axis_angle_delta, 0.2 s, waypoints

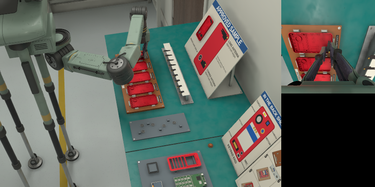R 627 83 38, 0 0 -100, 100 1 0, 12. Base. Camera 423 -1399 1203, 9 71 -70, 98 -17 -5

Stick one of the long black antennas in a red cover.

position: 0.0 0.1 0.0; rotation: -0.10 0.97 -0.24 0.5; gripper: 2.2
base: 0.0 0.0 0.0
